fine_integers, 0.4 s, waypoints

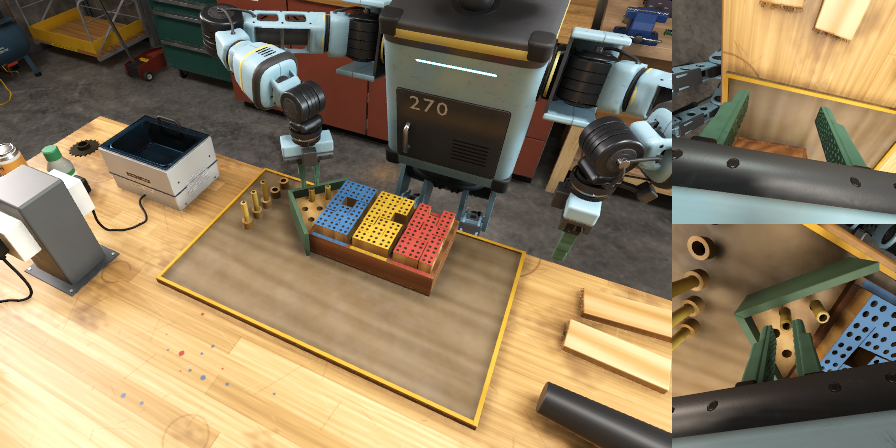R 328 -250 124, -1 1 -100, -62 79 1, 19. L 335 296 185, 0 -1 -100, 100 0 0, 70. Base. Camera 1028 187 800, -63 -33 -71, -45 89 -2
32841,-24956,12355,10227,-29675,-128,1860,33506,29645,18527,22222,22154,-114,7008,0,0,0

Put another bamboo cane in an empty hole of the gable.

34802,-35957,12350,3181,-31244,-57,2760,33506,29635,18525,22223,22156,-113,7008,-1,-4,0
